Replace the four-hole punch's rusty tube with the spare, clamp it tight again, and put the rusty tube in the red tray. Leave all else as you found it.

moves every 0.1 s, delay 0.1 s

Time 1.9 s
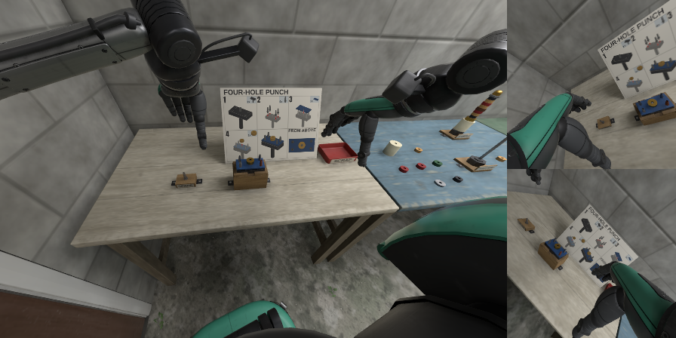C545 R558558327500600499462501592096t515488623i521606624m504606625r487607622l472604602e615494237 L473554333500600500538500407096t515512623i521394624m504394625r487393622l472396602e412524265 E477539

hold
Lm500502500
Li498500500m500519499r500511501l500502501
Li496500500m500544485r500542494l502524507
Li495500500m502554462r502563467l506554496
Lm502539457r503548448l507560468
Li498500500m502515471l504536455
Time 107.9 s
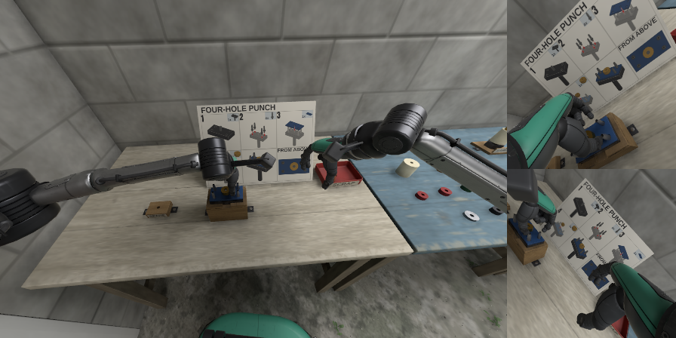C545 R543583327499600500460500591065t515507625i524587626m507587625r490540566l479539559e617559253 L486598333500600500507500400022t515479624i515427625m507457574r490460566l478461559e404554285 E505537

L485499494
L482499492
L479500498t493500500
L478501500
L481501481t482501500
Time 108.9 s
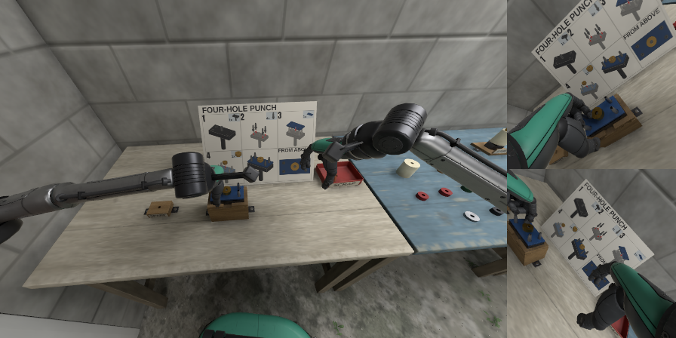C544 R543583327499600500460500591065t515507625i524587626m507587625r490540566l479539559e617559253 L478598322500600500508500400023t510479624i514426625m507457574r490460566l478461559e396553278 E505537

L523499501t503500500e517502515
L522499498i502507500
L513500517i502509500
L504500537i501508500
L495499529i500501500
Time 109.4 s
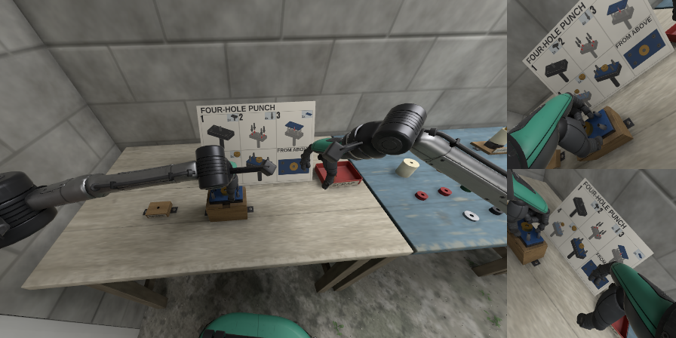C544 R543583327499600500460500591065t515507625i524587626m507587625r490540566l479539559e616559253 L486598329500600500507500400022t515479624i516428625m507457574r490460566l478461559e403555284 E505537

L489500509i499498500
L485500496
L482499493
L479500497t493500500
L478501500
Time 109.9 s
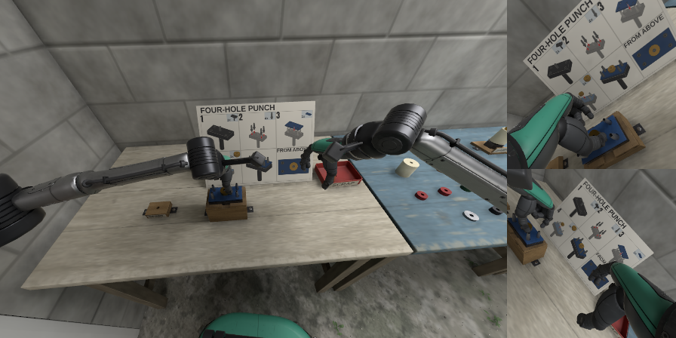C545 R543584327499600500460500591065t515507625i524587626m507587625r490540566l479539559e616559253 L480598332501600500507500400021t527478624i515427625m507457574r490460566l478461559e400554282 E505537

L481501481t483501500e483493486
L486502461t476500500
L498500469t481498499
L509500490t498499500
L517500504t505500500
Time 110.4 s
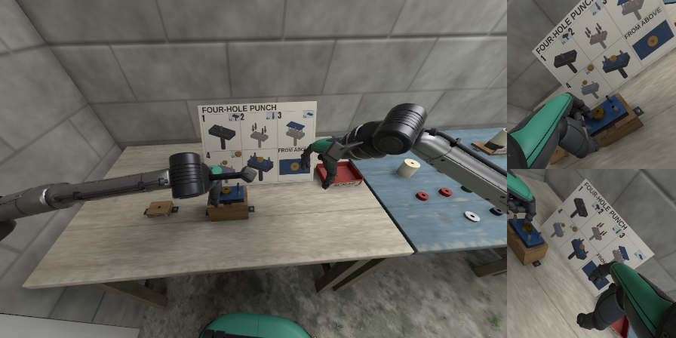C544 R543583327500600500459500591065t515507625i524587626m507587625r490540566l479539559e618559253 L477598322501600500508500400023t509479624i515427625m507457574r490460566l478461559e395553277 E505537

L519500507
L522499501t503500500
L522500498i502507499
L514500516i503510499
L504500537i502508499e510496509
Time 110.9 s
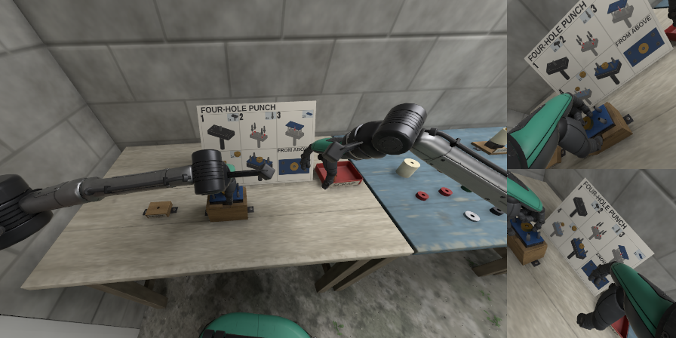C545 R543583327499600500460500591065t515507625i524587626m507587625r490540566l479539559e616559253 L486598324500600500507500400023t515479624i515426625m507457574r490460566l478461559e402555283 E505537

L494499529i500501500
L489500509i499498500
L485500495
L482500492
L479500498t493500500
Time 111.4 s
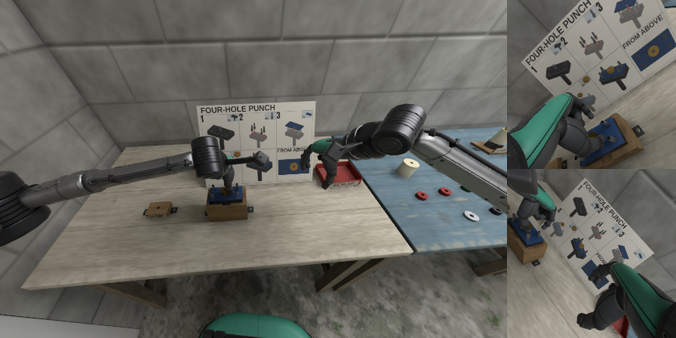C545 R543584327499600500460500591065t515507625i524587626m507587625r490540566l479539559e616559253 L482598332500600500507500400022t522479624i515428625m507457574r490460566l478461559e401554283 E505537

L478500500t489500500
L481501481t484499500
L487502462t479498500
L498500470t484496499
L509499490t499499500
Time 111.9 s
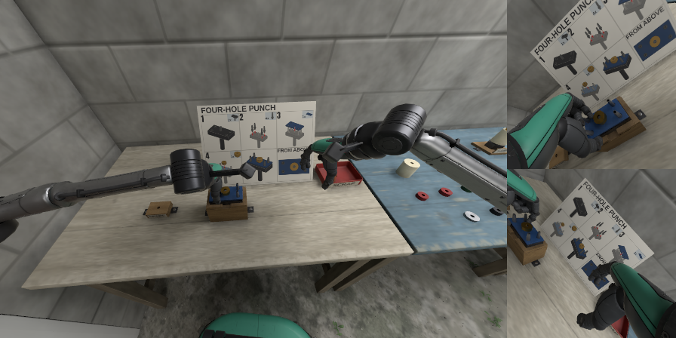C545 R543584327499600500460500591065t515507625i524587626m507587625r490540566l479539559e617559253 L476598323500600500508500400023t513480624i515428625m507457574r490460566l478461559e395553277 E505537

L517500504t503500500e513501513
L520500507t504500501i500500501
L524500501t502500500
L524500493i502506500
L516499492t501500500i502509500
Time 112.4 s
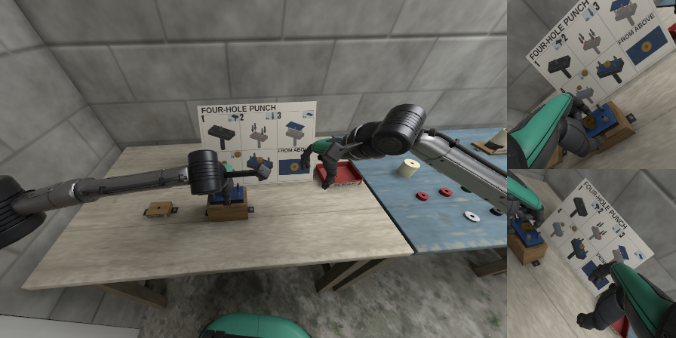C545 R543584327499600500460500591065t515507625i524587626m507587625r490540566l479539559e617559253 L484599323500600500508500400025t514479624i514421626m507457574r490460566l478461559e400555281 E505537

Li502507499
Li500501499
Li499498500
hold
hold
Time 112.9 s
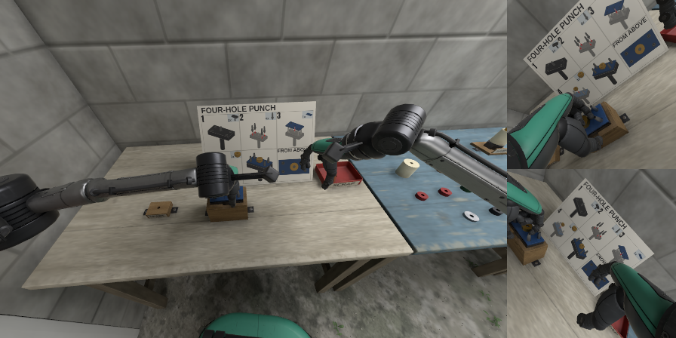C545 R543584327499600500460500591065t515507625i524587626m507587625r490540566l479539559e617559253 L487598322500600500507500400022t515479625i515428625m507457574r490460566l478461559e404556284 E505537

L498500511
L494500521500499500500
L487500517500493500500
L482500505500485500500
L486500499500471500500e512505508
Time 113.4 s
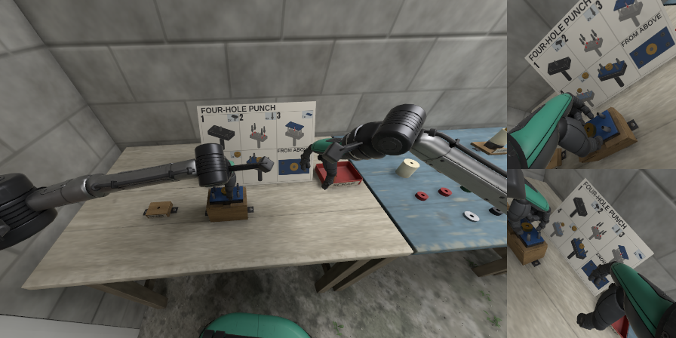C545 R543584327499600500460500591065t515507625i524587626m507587625r490540566l479539559e617559253 L483599328500600499514499401022t515479625i515427626m507457574r490460566l478461559e403556284 E505537

L495499499501461500500e528509517
L500499500501472501500
L501499500500489501500
hold
Lt500496500i500504500
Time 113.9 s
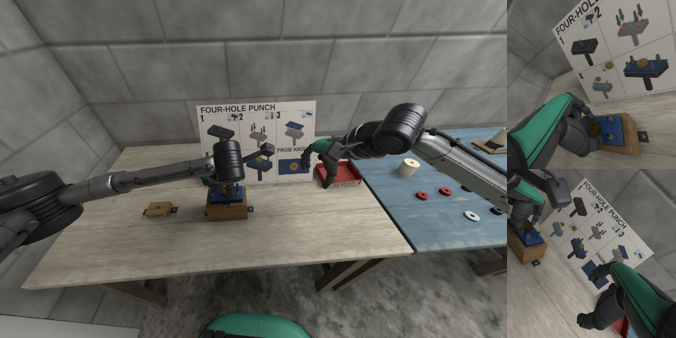C545 R543583327499600500460500591065t515507625i524587626m507587625r490540566l479539559e616559253 L480598328500600500553500415022t515479625i515427626m507457574r490460566l478461559e410558287 E505537

Lt500494500i500506500
L501500500i500506500
Lt500495500i500507500
Lt500500499i500506500
Lt501500500i501507500
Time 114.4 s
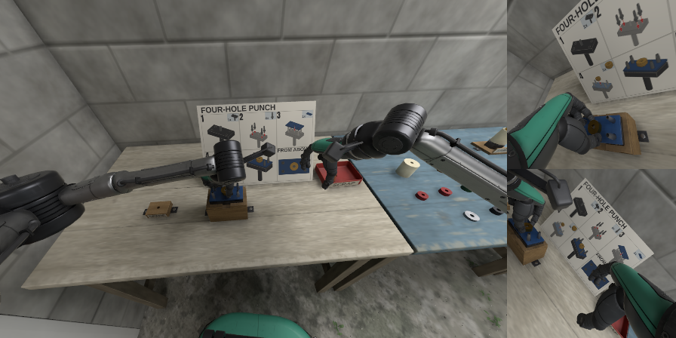C545 R543583327499600500460500591065t515507625i524587626m507587625r490540566l479539559e617559253 L481598328500600500553500415013t515474625i515435626m507457574r490460566l478461559e410558288 E505537

Lt501494499i501507498
Lt501484496i502514495m500500498r500499498l501499498
Lt502476493i503521492m500500497r500500497
Lt502475492i504522491m500500497r500500497l501500497
L500499499500502500500m500500497r500500497l500500498
L500499500500512500500t503476492m500500497r500500497l500500498
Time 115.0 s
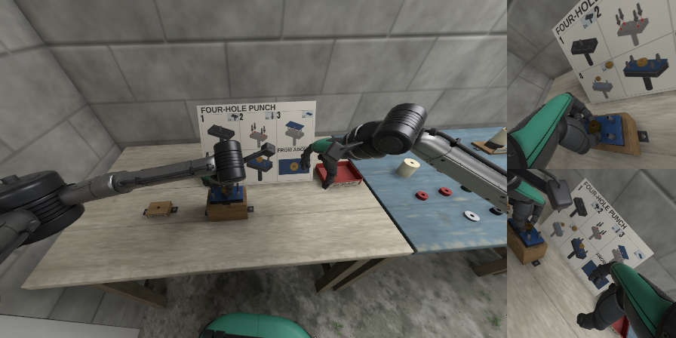C545 R543583327499600500460500591065t515507625i524587626m507587625r490540566l479539559e617559253 L481598328500600500553500415010t514472624i515437625m507457571r490460563l479460556e411558288 E505537

L500499500500521500500i504523491m500500497r500500497l500500498
L500499500500517500500m500500497r500500497l500499498
hold
Lt498477492m500500497r500499497l500499498
hold
